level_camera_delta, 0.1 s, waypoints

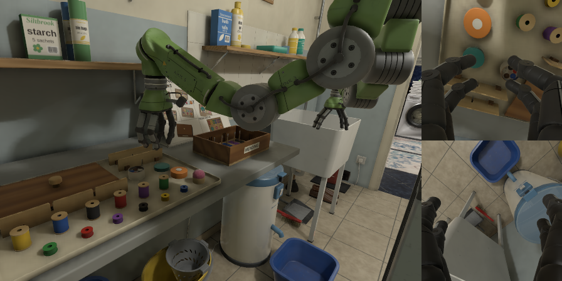R 615 270 1161, 0 100 0, -100 0 -8, 126, tips 18 -74 147, 18 74 147, -18 74 147, -18 -74 147. L -144 220 654, 0 100 1, -41 1 -91, 40, tips 18 28 146, 18 -28 146, -18 -28 146, -18 28 146. Base. Camera 331, 1 31 95, 100 -5 0

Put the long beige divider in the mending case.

R499500500500499500500 L471501462499465500501t500500500i500500500m500500500r500500500 B500499500
